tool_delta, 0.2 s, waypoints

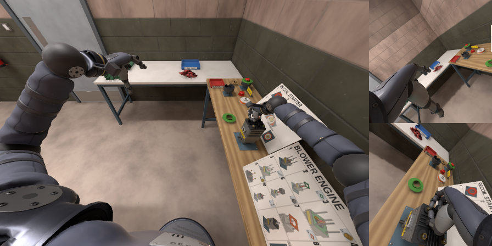R 398 524 529, 0 100 0, 15 0 99, 0, tips 14 36 107, 20 55 109, 7 44 74, -10 41 66, -21 40 59. L -189 229 460, 17 88 44, -32 47 -83, 96, tips 15 13 123, 24 -106 124, 6 -106 126, -10 -40 66, -22 -39 60. Base. Camera 1555, 0 72 69, 100 0 0

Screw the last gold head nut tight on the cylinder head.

R503499500500500500501t503498500i499502499m500500500r500500499l500500500 L499500500t500500500i500500500m500500500r500500499l501500500 B500500500
